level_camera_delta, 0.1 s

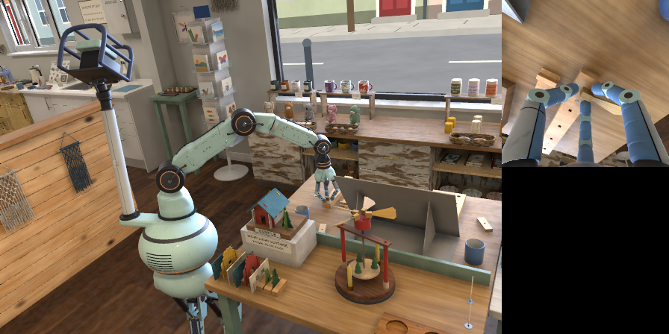R 210 942 1613, 4 100 -3, -83 4 56, 24, tips 0 -20 146, 17 10 146, -17 10 146. Base. Camera 987, -6 42 91, 99 14 0

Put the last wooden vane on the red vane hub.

R500500500500500500498t500502500i498499500m502499500
